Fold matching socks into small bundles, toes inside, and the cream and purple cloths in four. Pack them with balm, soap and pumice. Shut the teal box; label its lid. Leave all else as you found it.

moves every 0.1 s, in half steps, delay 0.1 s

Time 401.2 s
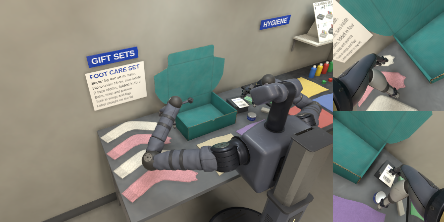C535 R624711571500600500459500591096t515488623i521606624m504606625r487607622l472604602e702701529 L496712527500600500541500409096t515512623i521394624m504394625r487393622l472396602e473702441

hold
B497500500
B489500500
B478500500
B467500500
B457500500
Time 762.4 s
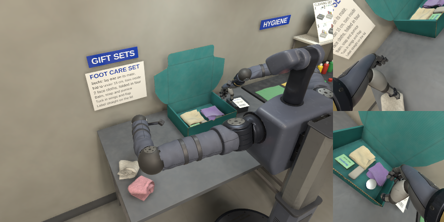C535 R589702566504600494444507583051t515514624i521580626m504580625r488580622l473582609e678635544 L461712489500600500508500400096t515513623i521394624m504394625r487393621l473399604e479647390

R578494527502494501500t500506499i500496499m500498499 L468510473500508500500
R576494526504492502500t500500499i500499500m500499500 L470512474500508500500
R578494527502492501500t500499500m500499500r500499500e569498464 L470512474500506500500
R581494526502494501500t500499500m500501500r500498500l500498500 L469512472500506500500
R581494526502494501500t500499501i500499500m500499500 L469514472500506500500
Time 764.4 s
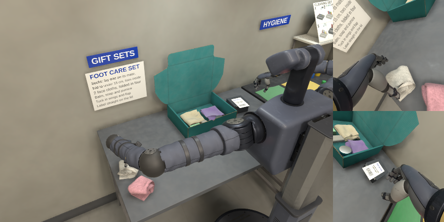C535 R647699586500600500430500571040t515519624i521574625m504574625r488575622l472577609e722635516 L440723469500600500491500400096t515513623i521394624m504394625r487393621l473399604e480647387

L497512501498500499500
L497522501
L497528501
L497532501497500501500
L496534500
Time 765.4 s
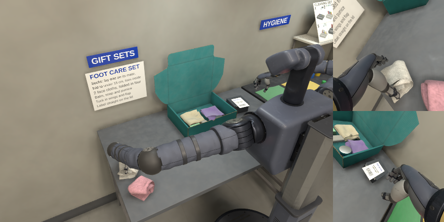C535 R647699586500600500430500571040t515519624i521574625m504574625r488575622l472577609e722635516 L438738469500600498491498400096t515513623i521394624m504394625r487393621l473399604e478652394

L500532500
L499528502
L500520500
L500510500
hold
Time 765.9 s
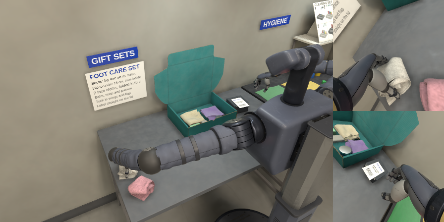C535 R647699586500600500430500571040t515519624i521574625m504574625r488575622l472577609e722635516 L438745469500600498490498400096t515513623i521394624m504394625r487393621l473399604e477655397

hold
L500500500498500499500
hold
hold
L500502500
hold
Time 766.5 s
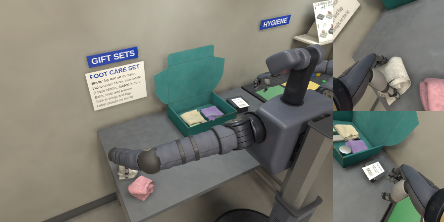C535 R647699586500600500430500571040t515519624i521574625m504574625r488575622l472577609e722635516 L438745469500600497491497401096t515513623i521394624m504394625r487393621l473399604e477655397

hold
hold
L501502498
Lt500498501i500502501m500502500r500502500l499499499
L500502500t500496501i500506502m500501500r500508500l500503502
Lt500492502i500509502m500503500
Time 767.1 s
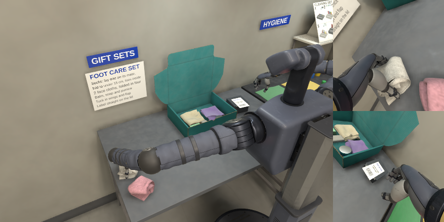C535 R647699586500600500430500571040t515519624i521574625m504574625r488575622l472577609e722635516 L438746469500600497491497400096t515512623i521394624m504394625r487394621l473399604e477655397

L500502500t500489503i500509502m500504501r500507500l500502501
Lt500494502r500504500l500502501
L501504498t500499501i500501500
L501504498
Lt500497501i500502500m500504500
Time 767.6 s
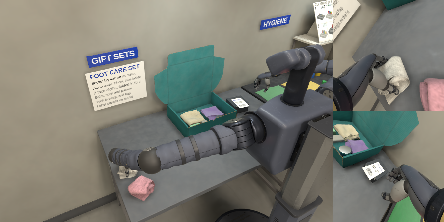C535 R647699586500600500430500571040t515519624i521574625m504574625r488575622l472577609e722635516 L438746469500600497491497400088t515503626i521404627m504396625r487403621l473403606e477656398

Lt500493501i500504500m500505500r500501500
Li500504500l500501500
Lt500494501i500503500
Lm500504501r500502500l500501500
Lt500497501i500502500
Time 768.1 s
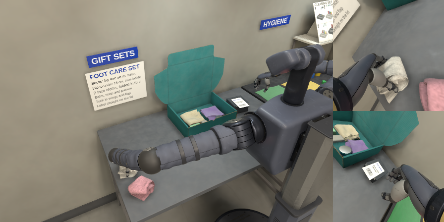C535 R647699586500600500430500571040t515519624i521574625m504574625r488575622l472577609e722635516 L438746469500600497491497400079t515497627i521408626m504399625r487404621l473405606e477656397

hold
Ll500500501
Lt500498500i500501500
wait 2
Lt500498500i500501500m500503500r500501500
Lm500504500l500501501
hold
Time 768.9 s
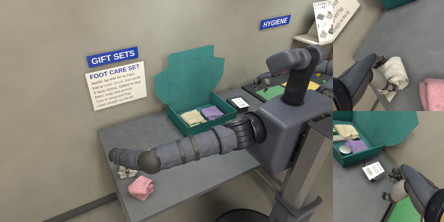C535 R647699586500600500430500571040t515519624i521574625m504574625r488575622l472577609e722635516 L438746469500600497490497400076t515495627i521410626m504400625r487406621l473405607e477656397

Lt500498500i500502500r500501500
Lm500503500r500502500
hold
Lt500498500i500502500l499500500
Lt500497500i500503500m500502501r500501500
Lt500490499i500506500m500504500
Lt501488499i500507500m500505500r500501500
Lt501489499i500506500m500506500r500502500l500499500
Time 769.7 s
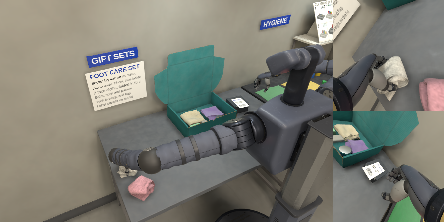C535 R647699586500600500430500571040t515519624i521574625m504574625r488575622l472577609e722635516 L438746469500600497491497400068t515491627i521413626m504404625r487409621l472410609e477656397

Lt500494498i500507499m500506500r500506500l500503500
Lt500496498i500509499m500508500r500510500l500508500
L498502499t500496498i500510499m500510500r500513500l500512500
Lt500500499i500505500m500507500r500507501l500506500
Lt500508500i500495500m500501500r500498501l501500501
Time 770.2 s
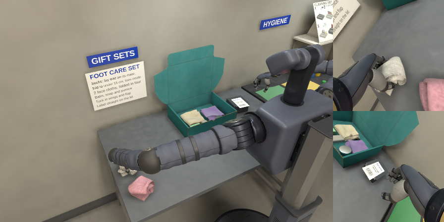C535 R647699586500600500430500571040t515519624i521574625m504574625r488575622l472577609e722635516 L438746469500600497491497400048t516480624i521422625m504413625r488417621l473416609e477656398

Lt499515500i500487500m500494500r500490500l500490500
Lt499514500i500487500m500493500r500489500l500489499
Lt500509500i500489500m500494500
Li500493500m500495501r500497500
hold
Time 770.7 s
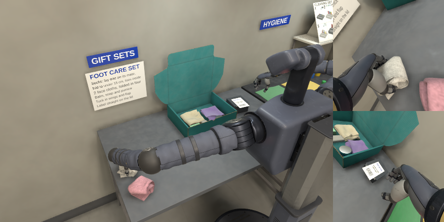C535 R647699586500600500430500571040t515519624i521574625m504574625r488575622l472577609e722635516 L438746469500600497491497400068t515494624i521411625m504412625r487411622l472409608e477656398

Lt500498500i500501500m500499501r500501500l500501501
L502502501t500493500m500501500r500505500l500505501
Lt500486500i500507501m500504500
L501504498t501480499i500510501m500506500r500504500l500503500
Lt500486499i500508500r500503500l500503500
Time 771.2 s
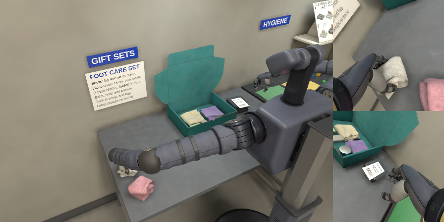C535 R647699586500600500430500571040t515519624i521574625m504574625r488575622l472577609e722635516 L438746469500600497491497400060t515486624i521412626m504412625r487414622l473413609e477656397

Lt500495500m500505500r500505500l500504500
Li500505499m500505499r500507500l500506500
L498502499t500503501i500502500m500503500r500504500l500503500
Lt500507500i500499500m500499500r500499500l500498500
Lt500512500i500497500m500496500r500494500
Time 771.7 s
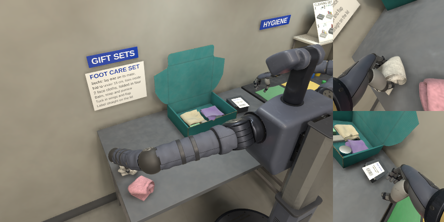C535 R647699586500600500430500571040t515519624i521574625m504574625r488575622l472577609e722635516 L438746469500600497490497400045t515479624i521418625m504419625r488421622l473419609e477656398

Lt500512500m500496500r500494500l500494500
Li500497500
Li500497500
Lt500501500
Lt500498500i501500500m500501500r500501500l500502500
L500504500t500493500i500503500r500506500l500507500
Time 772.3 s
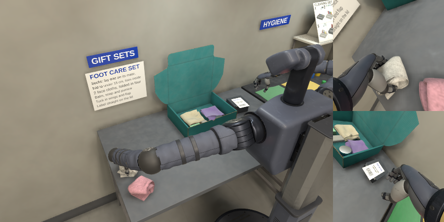C535 R647699586500600500430500571040t515519624i521574625m504574625r488575622l472577609e722635516 L438746469500600497490497400062t515492624i521415625m504416625r487415622l472412609e477656397

Lt500487499i500507500m500503500
Lt500483499i500510500m500504500r500505500
Lt500488499m500505500r500504500l500503500
Lt500494500i500507500m500505500r500505500l500505500
Li500505500m500504500r500506500l500506500
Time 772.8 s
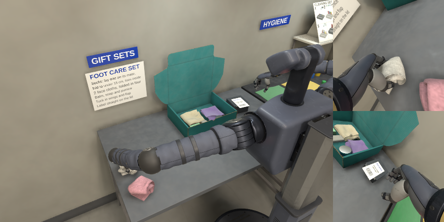C535 R647699586500600500430500571040t515519624i521574625m504574625r488575622l472577609e722635516 L438746469500600497491497400039t515476623i521422625m504420625r488422622l472420609e477656398

Lt500501500r500504500l500503500
Lt500505500i500501500m500499500r500499500l500498500
Lt500509501i500497500r500495500l500494500
Lt500509501m500497501r500494499
Lt500507500i500496500
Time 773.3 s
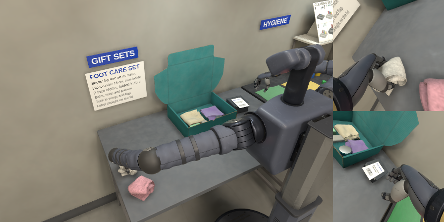C535 R647699586500600500430500571040t515519624i521574625m504574625r488575622l472577609e722635516 L438746469500600497491497400044t515482624i521423625m504422625r487423622l472420609e477656398

L500502500t500504500m500499500r500498500
Lt500501500i500497500
L500504500m500499500
Lt500499500
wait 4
L500502500t500498500i500500501r500505500l500504500
Lt500490499i500504500m500502500r500506500l500505500
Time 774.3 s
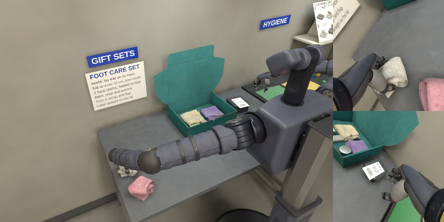C535 R647699586500600500430500571040t515519624i521574625m504574625r488575622l472577609e722635516 L438746469500600497491497400051t515486624i521420625m504421625r487420622l472419609e477656397

Lt501483497i500509499m500504499
Lt501480496i500511498m500506499r500503500l500503500
Lt501484497i500511499m500507499r500504500l500504500
Lt500492499r500505500l500505500
Lt500500501i500503500m500504500r500506500l500506500
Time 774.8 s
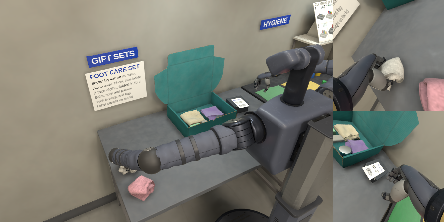C535 R647699586500600500430500571040t515519624i521574625m504574625r488575622l472577609e722635516 L438746469500600497490497401024t516467621i521430624m504427624r487427622l472425609e477656398

Lt499503502r500506500l500505500
Lt500503501i500501500m500502501l500504500
Lt500505501i500499501m500500501r500500499l500499500
Lt500508501i500496501m500497501r500495500l500495500
Lt499509501i500495500r500493500l500493500
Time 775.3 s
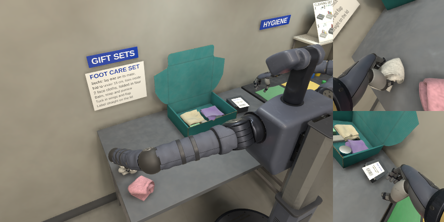C535 R647699586500600500430500571040t515519624i521574625m504574625r488575622l472577609e722635516 L438746469500600497490497401026t516472623i521432625m504430625r487433621l472430609e477656398

Lt499508501i500495500m500497500
Li500496500m500498500
Lt500500501m500500501r500501500l500501500
Lt501492499i500501500m500502500r500506500l500506500
Lt501484497i500506499m500504499
Lt502480495i500510499m500505499
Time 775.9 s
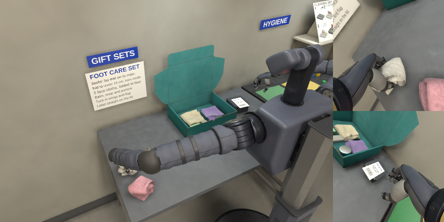C535 R647699586500600500430500571040t515519624i521574625m504574625r488575622l472577609e722635516 L438746469500600497491497400036t515479625i521426625m504428625r487429622l472426609e477656397

Lt501483496i500509499m500505499r500502500l501502500
Li500507499m500504499r500502500l501503500
Lt500496499r500504500l500504500
Lt500500501i500503500m500502500l500504500
Lt500503501i500501500r500503500
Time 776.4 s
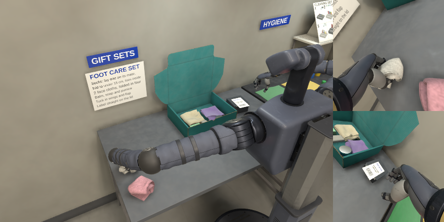C535 R647699586500600500430500571040t515519624i521574625m504574625r488575622l472577609e722635516 L438746469500600497490497401014t516462622i521434624m504434624r487434622l473432609e477656398

Lt499503501m500501501r500503500l500502500
Lt499502501l500502500
Lt499502501i500500501
hold
Lt500501500r500501500l500501500
Lm500501500r500502500
L500498500l500501500
L500492500
